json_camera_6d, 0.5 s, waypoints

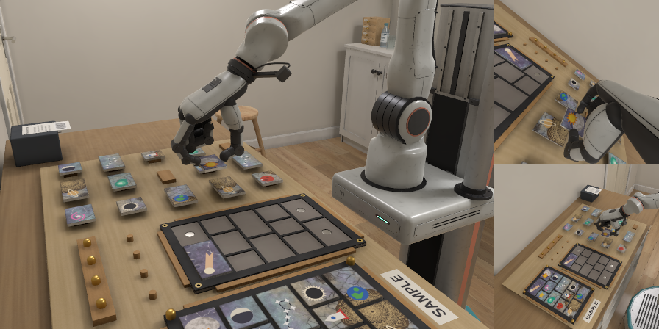R -80 -1 957, -2 91 40, -92 14 -37, 26, tips 23 33 155, 24 96 156, 9 63 93, -14 59 83, -31 58 75. Base. Camera 442, 0 -92 -39
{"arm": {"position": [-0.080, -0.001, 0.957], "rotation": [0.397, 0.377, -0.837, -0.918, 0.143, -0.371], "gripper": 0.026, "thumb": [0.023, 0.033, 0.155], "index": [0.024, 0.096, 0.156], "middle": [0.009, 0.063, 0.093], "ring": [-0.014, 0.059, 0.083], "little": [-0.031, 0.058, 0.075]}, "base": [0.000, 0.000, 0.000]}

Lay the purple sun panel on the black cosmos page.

{"arm": {"position": [-0.099, 0.069, 0.812], "rotation": [0.411, 0.378, -0.829, -0.910, 0.128, -0.393], "gripper": 0.010, "thumb": [0.024, 0.037, 0.154], "index": [0.025, 0.092, 0.155], "middle": [0.009, 0.063, 0.093], "ring": [-0.015, 0.060, 0.083], "little": [-0.030, 0.058, 0.075]}, "base": [0.000, 0.000, 0.000]}
